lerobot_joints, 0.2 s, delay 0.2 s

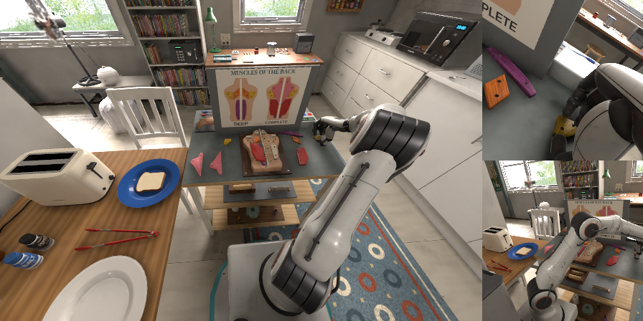R joints 42 36 84 42 53 -94, 682 -346 782, 14 15 -98, 99 7 16, 18, tips 24 39 155, 24 94 157, 9 62 105, -14 57 94, -30 56 84. Torso joints 328. Base. Camera 19 148 1392, 66 -6 -75, -9 -100 0
{"j1.pos": 42.3, "j2.pos": 35.8, "j3.pos": 83.6, "j4.pos": 42.4, "j5.pos": 53.2, "j6.pos": -94.5, "grip.pos": 13, "thumb_x.pos": 24.1, "thumb_y.pos": 39.1, "thumb_z.pos": 154.9, "index_x.pos": 24.3, "index_y.pos": 94.1, "index_z.pos": 157.2, "middle_x.pos": 8.9, "middle_y.pos": 61.8, "middle_z.pos": 104.9, "ring_x.pos": -13.8, "ring_y.pos": 57.1, "ring_z.pos": 94.0, "little_x.pos": -30.0, "little_y.pos": 55.7, "little_z.pos": 84.3, "t1.pos": 327.6, "forward.pos": 0.0, "left.pos": 0.0, "turn_left.pos": 0.0}

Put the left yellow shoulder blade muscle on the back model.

{"j1.pos": 41.5, "j2.pos": 32.6, "j3.pos": 85.6, "j4.pos": 41.6, "j5.pos": 51.7, "j6.pos": -90.5, "grip.pos": 2, "thumb_x.pos": 24.1, "thumb_y.pos": 40.9, "thumb_z.pos": 153.4, "index_x.pos": 24.3, "index_y.pos": 90.6, "index_z.pos": 155.3, "middle_x.pos": 8.9, "middle_y.pos": 61.8, "middle_z.pos": 97.1, "ring_x.pos": -13.7, "ring_y.pos": 57.0, "ring_z.pos": 87.3, "little_x.pos": -29.1, "little_y.pos": 56.8, "little_z.pos": 78.4, "t1.pos": 327.7, "forward.pos": 0.0, "left.pos": 0.0, "turn_left.pos": 0.0}
